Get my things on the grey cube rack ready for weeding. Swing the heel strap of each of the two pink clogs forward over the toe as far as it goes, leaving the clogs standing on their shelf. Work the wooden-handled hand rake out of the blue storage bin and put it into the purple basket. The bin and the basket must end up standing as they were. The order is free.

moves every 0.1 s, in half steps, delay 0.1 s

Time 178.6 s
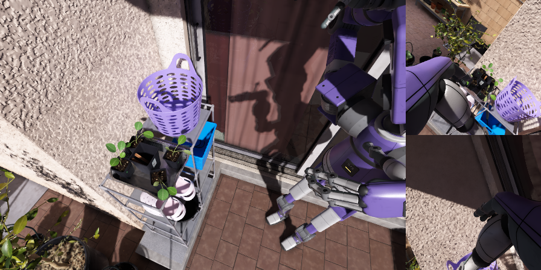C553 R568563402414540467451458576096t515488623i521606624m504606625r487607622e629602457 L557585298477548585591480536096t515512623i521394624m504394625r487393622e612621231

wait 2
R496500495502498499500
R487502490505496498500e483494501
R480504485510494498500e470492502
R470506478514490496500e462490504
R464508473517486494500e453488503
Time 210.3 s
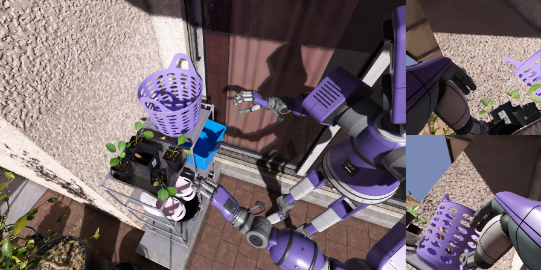C553 R531678423408538494462408500050t515515624i521579626m504579626r487580621e658682427 L489668321426541553534591477058t515490624i521417626m504416625r488416622e597672254

R498524501501500497500e499506498 L498528501e497540497
R500530500e500512496 L500536500e496552491
R502532499e499518494 L499532498500500500500e495554489
R500540500500500500500e499524492 L500542500e493562490
R500546500e499530492 L499544498e494564492
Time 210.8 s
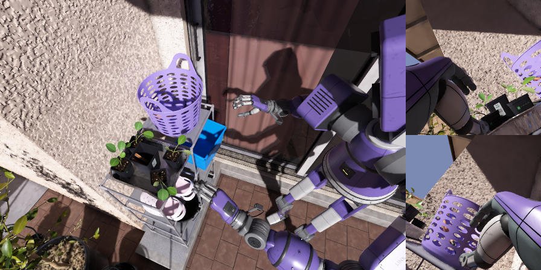C553 R531685423408540494460408500050t515515624i521579626m504579626r487580621e658684427 L489677321426541553535591478058t515490624i521417626m504416625r488416622e596683254

R500552500e496534491 L500552500e497566493
R500552500e497536493 L500550500e498562495
R500544500e498532495 L500540500e496556495
R501540502e498532495 L500538500e496552495
R500540500e498534495 L500540500e498552495
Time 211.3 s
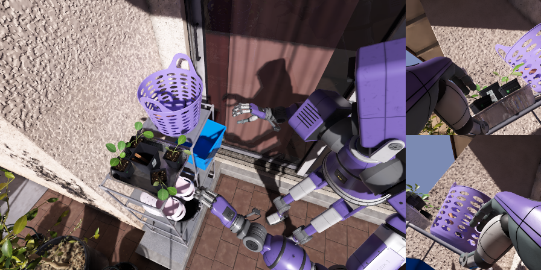C553 R531698423408540494460408500050t515515624i521579626m504579626r487580621e657693425 L489689321426541553535591478058t515490624i521417626m504416625r488416622e595700252

R500540500e498536495 L500538500e496550495
R500540500e498534495 L500538500e497548497
R500540500e498534496 L500540500e498548496
R500538500e498534496 L500536500e497546497
R500540500e498536496 L500538500e498546496
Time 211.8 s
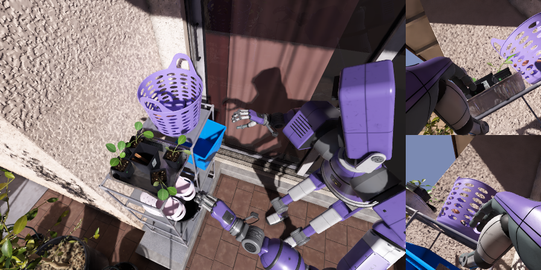C553 R531709423408540494460408500050t515515624i521579626m504579626r487580621e657702423 L489700321426541553535591478058t515490624i521417626m504416625r488416622e594713251

R500540500e498536496 L500538500e499546498
R500542500498500501500e497536497 L500542500e499546498
R500540500e497534497 L500540500e499544498
R500540500e498534496 L500540500e499544498
R500540500e498534496 L500540500e499544498
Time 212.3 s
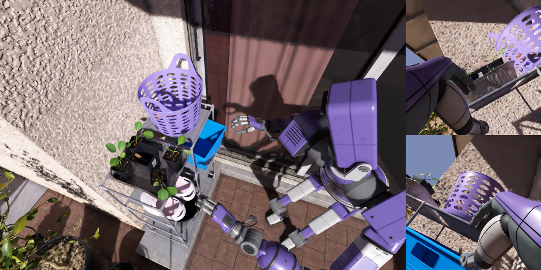C553 R531720423408539494461408501050t515515624i521579626m504579626r487580621e656712422 L489711321426541553535591478058t515490624i521417626m504416625r488416622e594726250

R500544500e497536497 L500544500e499546498
R500540500e497536497 L500538500e497544499
R500540500e498536495 L500540500e497544499
R500544500e496536495 L500544500e499546498
R500544500e497534497 L500542500e499546498
